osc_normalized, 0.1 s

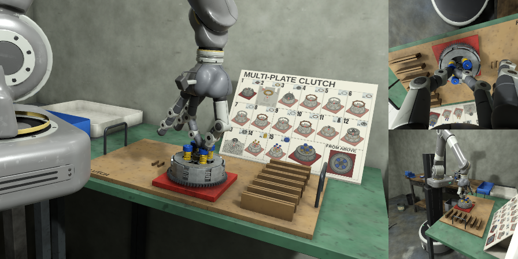R 481 15 132, 1 0 -100, -11 99 0, 0, tips 0 -13 176, 30 109 169, 0 9 178, -30 112 167. Camera -69 -545 360, 66 71 -25, 74 -66 7

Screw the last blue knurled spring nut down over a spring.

[0.005, 0.000, 0.000, -0.005, -0.002, -0.308, 1.00, 0.000, 0.000, 0.000, 0.000, 0.000, 0.000, 0.000, 0.000, 0.000, 0.000, -0.015, 0.011]
